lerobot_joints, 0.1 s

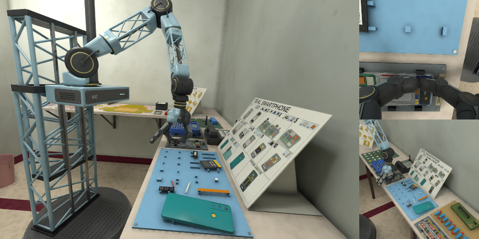R joints -47 49 -44 129 67 33 117, 532 73 16, -3 -3 -100, -97 -23 4, 0, tips 0 -13 158, 30 116 165, 0 9 160, -30 116 164. Torso joints 531. Camera 740 -684 314, -25 94 -22, 96 27 6
{"j1.pos": -46.8, "j2.pos": 49.0, "j3.pos": -43.5, "j4.pos": 128.8, "j5.pos": 67.3, "j6.pos": 32.9, "j7.pos": 116.8, "grip.pos": 0, "thumb_x.pos": 0.0, "thumb_y.pos": -13.3, "thumb_z.pos": 158.2, "index_x.pos": 30.3, "index_y.pos": 115.5, "index_z.pos": 164.6, "middle_x.pos": 0.0, "middle_y.pos": 9.0, "middle_z.pos": 159.5, "ring_x.pos": -30.3, "ring_y.pos": 116.0, "ring_z.pos": 164.5, "t1.pos": 531.3}

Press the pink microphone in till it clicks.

{"j1.pos": -48.8, "j2.pos": 49.5, "j3.pos": -44.2, "j4.pos": 128.7, "j5.pos": 66.4, "j6.pos": 32.2, "j7.pos": 118.7, "grip.pos": 0, "thumb_x.pos": 0.0, "thumb_y.pos": -11.7, "thumb_z.pos": 157.3, "index_x.pos": 30.3, "index_y.pos": 115.8, "index_z.pos": 164.5, "middle_x.pos": 0.0, "middle_y.pos": 6.9, "middle_z.pos": 158.5, "ring_x.pos": -30.3, "ring_y.pos": 119.3, "ring_z.pos": 161.7, "t1.pos": 531.2}
